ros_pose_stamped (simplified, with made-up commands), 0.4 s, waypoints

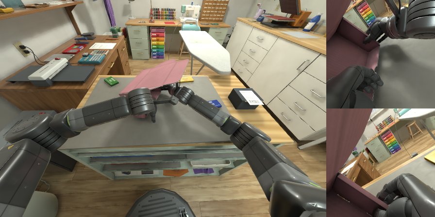R 710 -66 69, 42 85 -32, 89 -45 -3, 3, tips 15 38 124, 22 56 125, 4 56 125, -13 56 122, -27 56 109. L 500 -31 45, 1 -9 -100, -100 7 -1, 61, tips 15 -10 125, 21 -84 125, 4 -86 127, -13 -85 121, -27 -87 109. Base. Head -9 39. Camera 158 -14 467, 66 -12 -74, -16 -99 3
right_pose: {position: {x: 0.7101, y: -0.0655, z: 0.0690}, orientation: {x: -0.695, y: -0.419, z: -0.491, w: 0.317}}
right_gripper: {position: 0.0034}
right_thumb: {thumb_x: 0.0154, thumb_y: 0.0376, thumb_z: 0.1241}
right_index: {index_x: 0.0222, index_y: 0.0555, index_z: 0.1250}
right_middle: {middle_x: 0.0037, middle_y: 0.0564, middle_z: 0.1246}
right_ring: {ring_x: -0.0126, ring_y: 0.0565, ring_z: 0.1215}
right_little: {little_x: -0.0275, little_y: 0.0557, little_z: 0.1095}
left_pose: {position: {x: 0.5000, y: -0.0313, z: 0.0454}, orientation: {x: 0.681, y: -0.731, z: 0.035, w: 0.028}}
left_gripper: {position: 0.0607}
left_thumb: {thumb_x: 0.0152, thumb_y: -0.0095, thumb_z: 0.1246}
left_index: {index_x: 0.0212, index_y: -0.0842, index_z: 0.1252}
left_middle: {middle_x: 0.0039, middle_y: -0.0863, middle_z: 0.1267}
left_ring: {ring_x: -0.0126, ring_y: -0.0846, ring_z: 0.1214}
left_little: {little_x: -0.0273, little_y: -0.0873, little_z: 0.1093}
base: {forward: 0.0000, left: 0.0000, turn_left: 0.000}
head: {pan: -0.159, tilt: 0.677}

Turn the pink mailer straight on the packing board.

right_pose: {position: {x: 0.7104, y: -0.0650, z: 0.0689}, orientation: {x: -0.697, y: -0.415, z: -0.490, w: 0.319}}
right_gripper: {position: 0.0000}
right_thumb: {thumb_x: 0.0204, thumb_y: 0.0765, thumb_z: 0.1011}
right_index: {index_x: 0.0200, index_y: 0.0350, index_z: 0.1141}
right_middle: {middle_x: 0.0049, middle_y: 0.0465, middle_z: 0.1193}
right_ring: {ring_x: -0.0119, ring_y: 0.0500, ring_z: 0.1188}
right_little: {little_x: -0.0270, little_y: 0.0530, little_z: 0.1084}
left_pose: {position: {x: 0.4487, y: -0.0317, z: 0.0668}, orientation: {x: 0.680, y: -0.732, z: 0.033, w: 0.035}}
left_gripper: {position: 0.0589}
left_thumb: {thumb_x: 0.0153, thumb_y: -0.0099, thumb_z: 0.1241}
left_index: {index_x: 0.0215, index_y: -0.0849, index_z: 0.1254}
left_middle: {middle_x: 0.0045, middle_y: -0.0839, middle_z: 0.1255}
left_ring: {ring_x: -0.0125, ring_y: -0.0843, ring_z: 0.1214}
left_little: {little_x: -0.0274, little_y: -0.0872, little_z: 0.1093}
